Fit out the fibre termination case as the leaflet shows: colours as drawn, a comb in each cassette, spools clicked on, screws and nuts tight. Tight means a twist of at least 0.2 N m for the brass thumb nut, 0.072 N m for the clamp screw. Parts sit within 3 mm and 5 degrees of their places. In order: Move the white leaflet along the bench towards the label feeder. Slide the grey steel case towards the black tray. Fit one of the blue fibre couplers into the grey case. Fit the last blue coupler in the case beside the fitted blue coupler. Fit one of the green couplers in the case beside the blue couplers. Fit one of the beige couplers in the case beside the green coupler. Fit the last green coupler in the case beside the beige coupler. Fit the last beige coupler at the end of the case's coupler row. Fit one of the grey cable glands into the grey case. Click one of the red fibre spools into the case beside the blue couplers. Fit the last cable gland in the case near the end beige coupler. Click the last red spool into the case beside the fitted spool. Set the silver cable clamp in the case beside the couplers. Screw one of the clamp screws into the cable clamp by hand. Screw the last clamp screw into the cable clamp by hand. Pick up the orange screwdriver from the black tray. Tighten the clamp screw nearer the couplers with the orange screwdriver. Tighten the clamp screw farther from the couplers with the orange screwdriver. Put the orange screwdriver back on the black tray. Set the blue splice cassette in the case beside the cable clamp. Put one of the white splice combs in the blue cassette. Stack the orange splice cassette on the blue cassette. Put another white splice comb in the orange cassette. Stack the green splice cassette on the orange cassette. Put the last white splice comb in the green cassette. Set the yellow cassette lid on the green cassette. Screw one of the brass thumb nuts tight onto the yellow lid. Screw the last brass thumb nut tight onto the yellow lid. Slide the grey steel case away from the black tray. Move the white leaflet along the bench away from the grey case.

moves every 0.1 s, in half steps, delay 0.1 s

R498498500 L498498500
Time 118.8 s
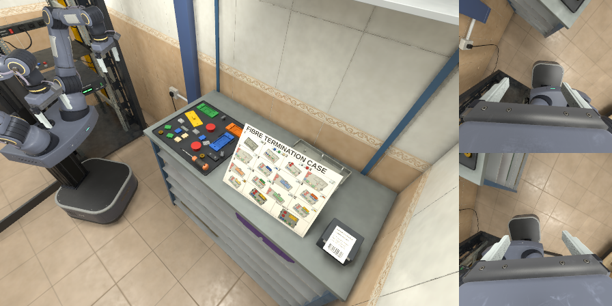C549 R331652430500600500479500402110e255608418 L350650531501600500479500402110e283607568

R498494500 L498494500
R498484500e500484500 L498484500e500484500
R498468500e500466500 L498468500e500466500
R496454501e500456500 L496454501e500456500
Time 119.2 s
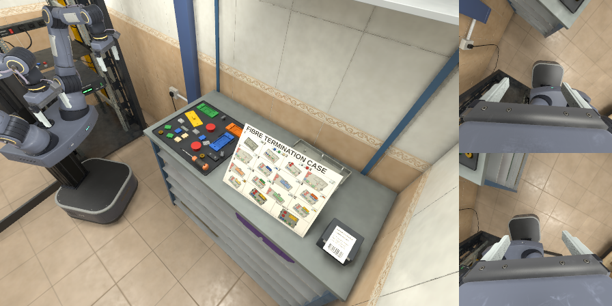C549 R331649430500600500479500402110e255607418 L350647531500600500479500402110e283606568

R496444501e502456500 L496444501e502456498
R498448500e502458500 L498448500e502458498
R498456500e502458500 L498456500e502458500
R498460500e500458500 L498460500e500458500
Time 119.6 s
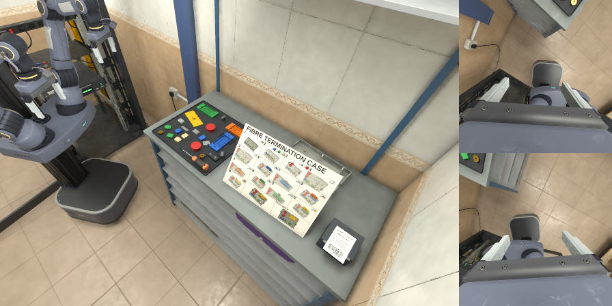C549 R331638430500600500479500402110e255597418 L350636531500600500479500402110e283597568

R498458500e500458500 L498460500e500460500
R498458500e500460500 L498458500e500460500
R498460500e500460500 L498460500e500460500
R498466500e500460500 L498466500e500460500
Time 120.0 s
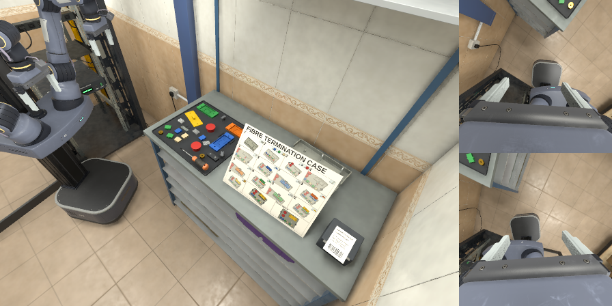C549 R331629430500600500479500402110e255588418 L350627531500600500480500402110e283587568

R498478500e498466498 L498478500e498466502
hold
hold
hold
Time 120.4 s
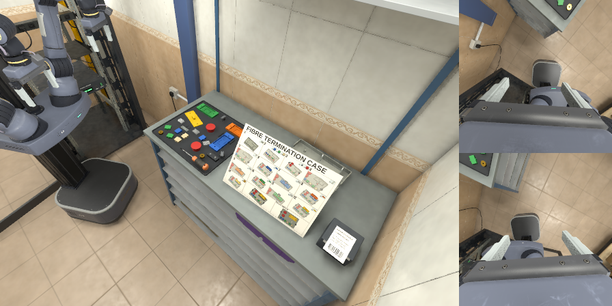C549 R331626430500600500479500402110e255582417 L350624531500600500480500402110e283581568

hold
hold
hold
B502497502
B504494504
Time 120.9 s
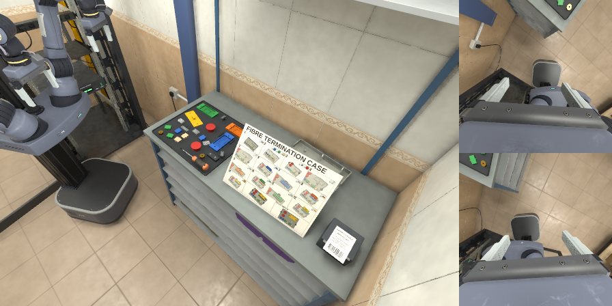C549 R331626430500600500479500402110e255582417 L350624531500600500479500402110e283581568

L498498498 B507490507
B509486509
B512482511
B514479513
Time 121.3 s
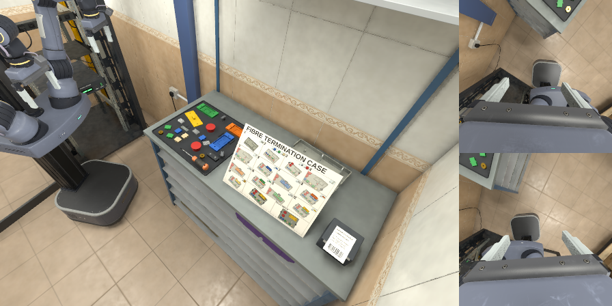C549 R335626427500600500482500402110e259582413 L351624528500600500482500402110e284581565

B516476516
B519472518
B521469520
B523466522
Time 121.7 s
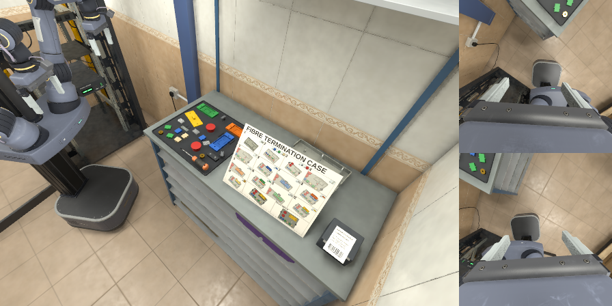C549 R342626420500600500486500401110e267582402 L354624522500600500486500401110e285581555

B525463524
R496498500 B527460526
B530457528
B531455529
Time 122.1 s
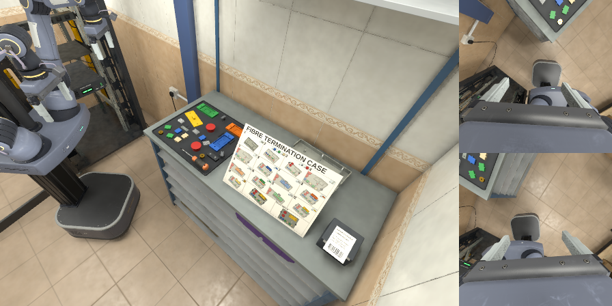C549 R357626408500600500494500400110e282582387 L361624511500600500494500400110e289581540

B534452532
B535450533
B536448534
B537446535
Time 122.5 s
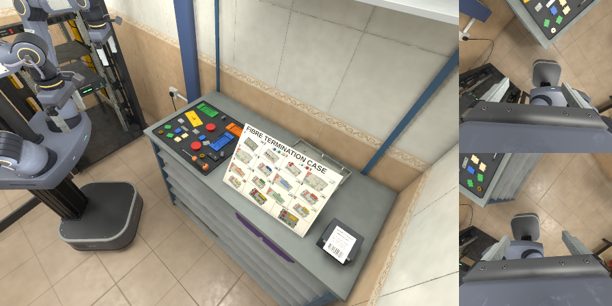C549 R376626396500600500504500400110e302582368 L370624499500600500504500400110e295581521

B539445537
B540443538
B541441538
B542440539
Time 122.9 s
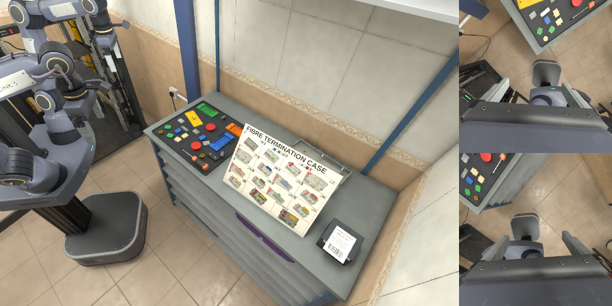C549 R398626385500600500515500401110e328582349 L381624486501600500515500401110e304581500

B542440540
B543439541
B543440540
B543439540
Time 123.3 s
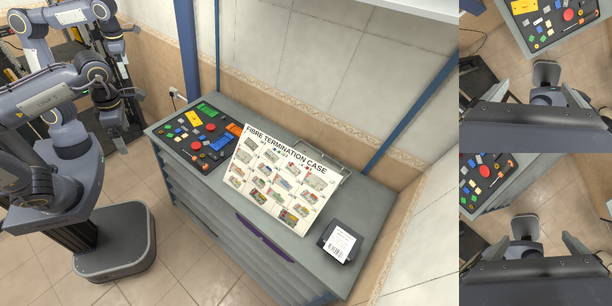C549 R425626375500600500527500404110e359582331 L395624473501600500527500404110e317581478

B543439540
B544438541
B543439540
B542440539
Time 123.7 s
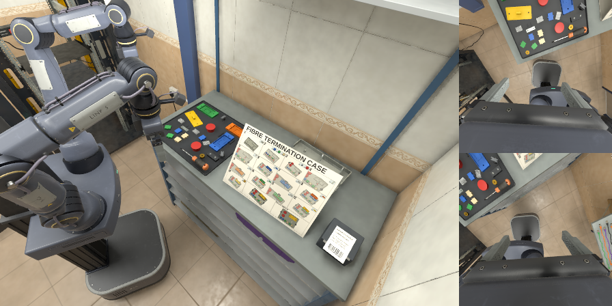C549 R453626368500600500539500408110e393582316 L411624462500600500539500408110e333581458

B543439540
B542440540
B541441539
B540443537
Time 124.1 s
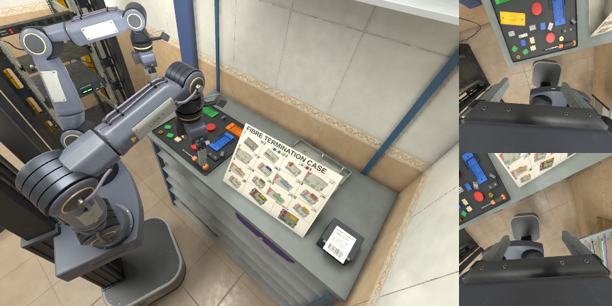C549 R480626365500600500549500413110e427582307 L427624454500600500549500413110e350581440

B538446535
B537447535
B535450533
B534451532
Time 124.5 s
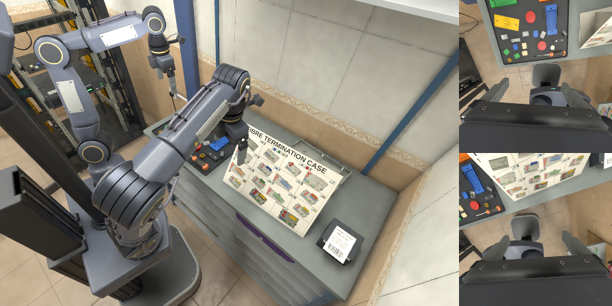C549 R505626365500600500558500419110e459582301 L443624447500600500558500419110e368581425

B532454531
B531455530
B529458527
B526462524
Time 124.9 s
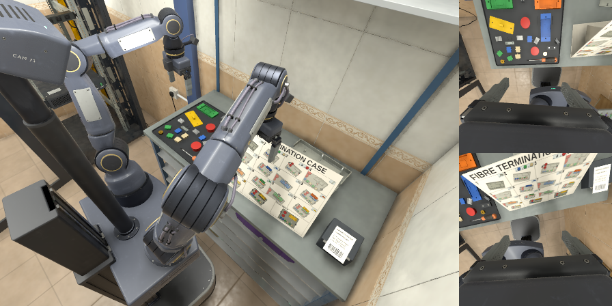C549 R526626368500600500566500425110e487582300 L457624444500600500566500425110e385581414

B524465523
B522467522
B520471519
B517475516
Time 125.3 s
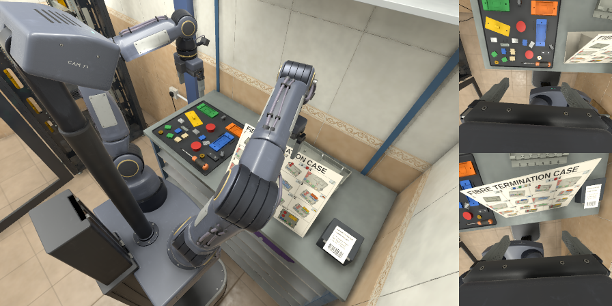C549 R541626370500600500571500429110e508582300 L468624442500600500571500429110e398581407

B515478515
B512481512
B510484510
B508488508
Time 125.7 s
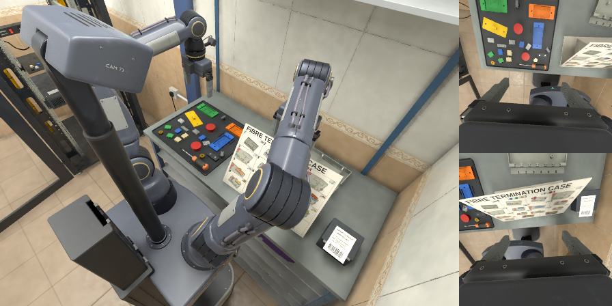C549 R551626373500600500573500432110e521582301 L474624441500600500573500432110e406581403

B506492506
B503496503
hold
hold
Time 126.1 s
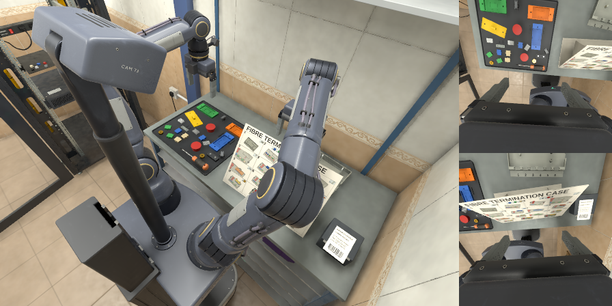C549 R554626374500600500574500433110e527582302 L476624441500600500575500433110e410581402

hold
hold
hold
E499506
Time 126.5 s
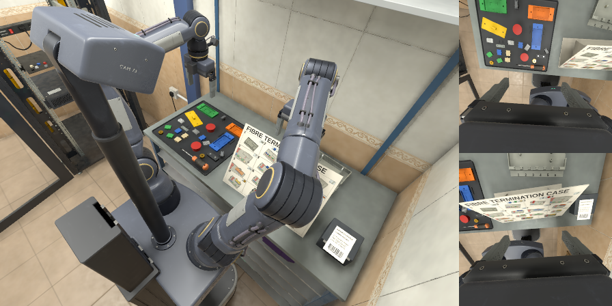C549 R554626374500600500574500433110e527582302 L476624441500600500574500433110e410581402

E498525
E496547
E495558
E495548
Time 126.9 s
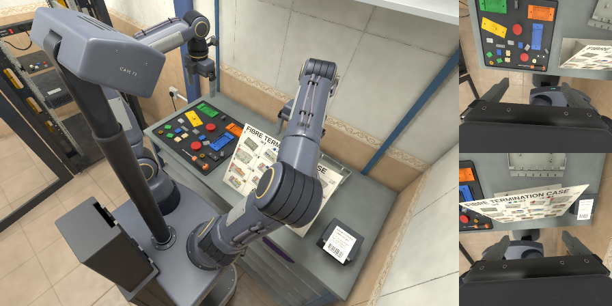C549 R554626374500600500574500433110e527582302 L476624441500600500574500433110e410581402

hold
hold
hold
hold
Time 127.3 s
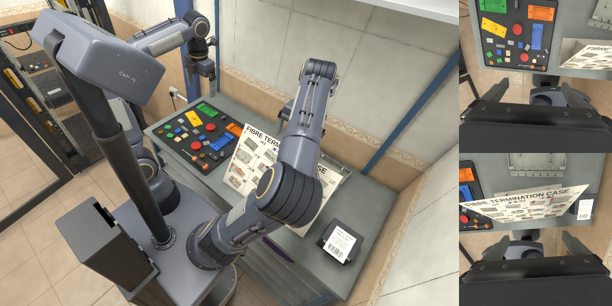C549 R554626374500600500574500433110e527582302 L476624441500600500574500433110e410581402

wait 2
R486526491500492500500 L520504487497508494460
R473556482500484500500 L544510474493518490460
R465578473500478500500 L560514465491524487460
R460590471500474500500 L571516460490528482500
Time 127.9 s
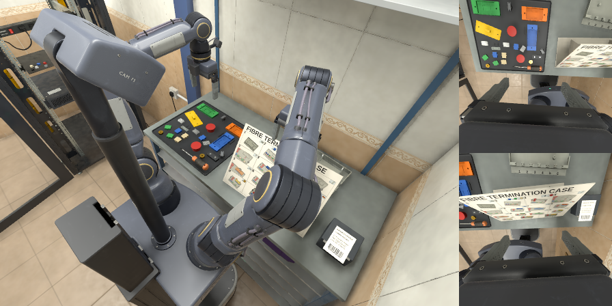C549 R551632372500600500578500438110e525582299 L480625438504600498570496429110e411581402

R458596471500474500500 L574518457488530481500
R458594471500474500500 L573518458488530481460
R456596470500472500500 L573518458487530480462
R456596470501472501500 L574518457487530480500
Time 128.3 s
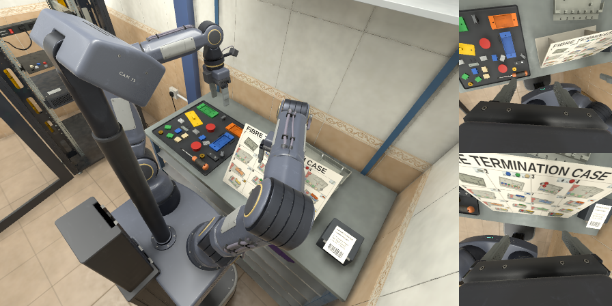C549 R542652366500600500589500454110e520581292 L496629430515598487552481416070e417581405

R458592471501474501500 L573516458488528481500
R459588472500476500500 L573516458488528481500
R466574477500480500500 L572516457488530481500
R477550483500486500500 L572516457490530480500
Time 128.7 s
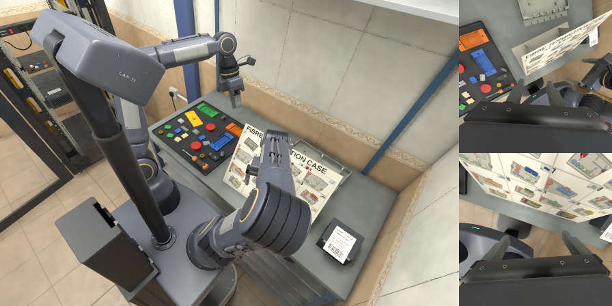C549 R533673360500600500596500473110e519581291 L513633421524594474529468410046e426583410

R486524491500492500500 L570516458490528480500
L572516457488530481500
L572516457488530481500
L572516457488530481500
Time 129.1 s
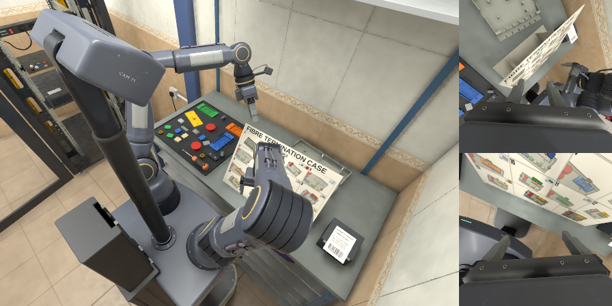C549 R530680358500600500598500480110e520581292 L527636413529588462506459409046e436586415

L569516457488530481500
L569516457488530481500
L569514457488528481500
L570514458488528481500
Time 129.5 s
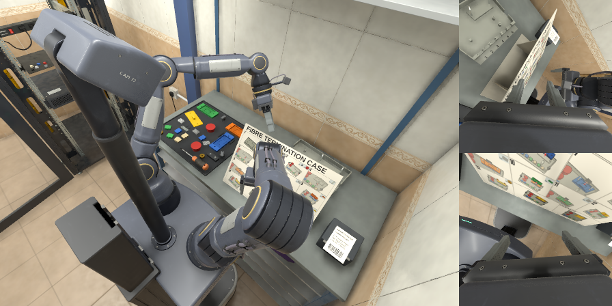C549 R530680358500600500598500480110e520581292 L544640403530579446476452416046e450593420

L567516458488530481500
L561516461488528481500
L551512467489522485500
L535506479493514490500
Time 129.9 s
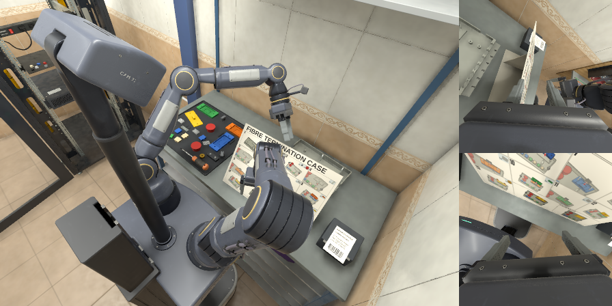C549 R530680358500600500598500480110e520581292 L560644394527570433452450428046e466604422

L516502488497508494500
hold
hold
L497498500
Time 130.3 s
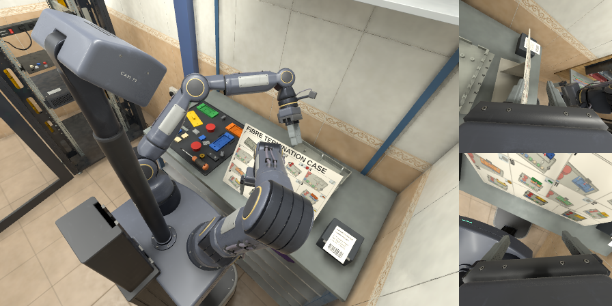C549 R530680358500600500598500480110e520581292 L565645391525567430445450433046e473609422

hold
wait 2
L494498500
hold
hold
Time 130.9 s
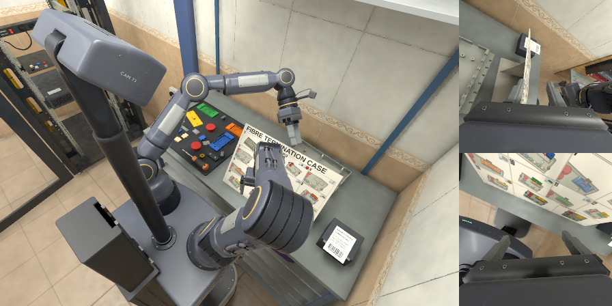C549 R530680358500600500598500480110e520581292 L564645391525567430445450433046e473609422

L499498499
hold
hold
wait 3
L494518505
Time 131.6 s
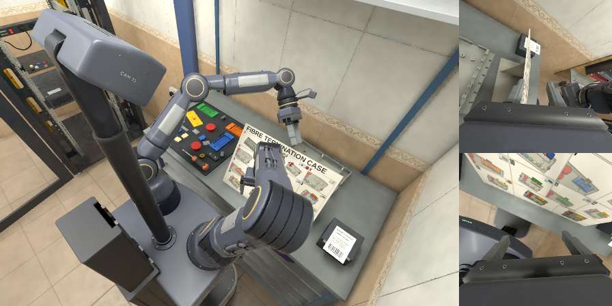C549 R530680358500600500598500480110e520581292 L565645391525567430445450433046e473609422

L491538511
L491548514499500499500
L491548511
L488544505
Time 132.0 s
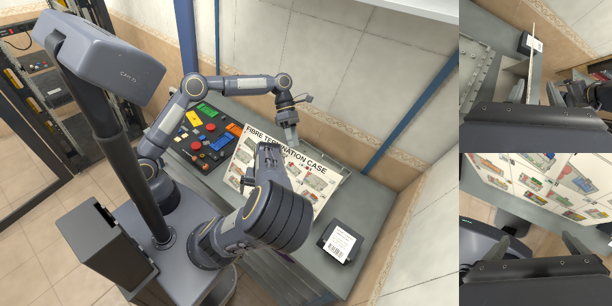C549 R530680358500600500598500480110e520581292 L564652393525566429445450433046e471610424

L486538496
L488530492
L489524488
L493512493
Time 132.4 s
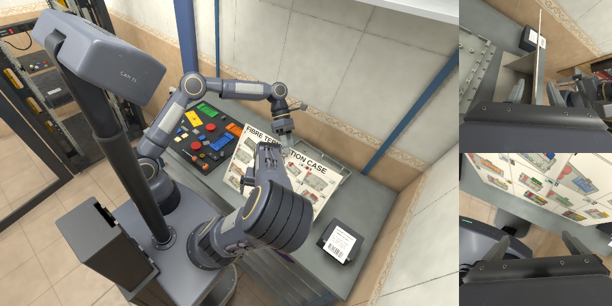C549 R530680358500600500598500480110e520581292 L562661393525566429445450434046e470611427

L494504497
L497500500
L497498500500500500460
L497498500500500500460
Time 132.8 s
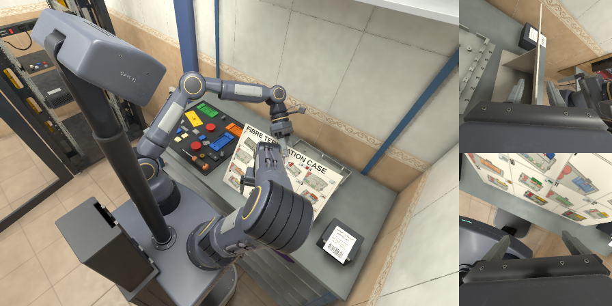C549 R530680358500600500598500480110e520581292 L561663393525566429445450433046e469611427

L499498499500500500460
hold
L497500500500500500469
hold
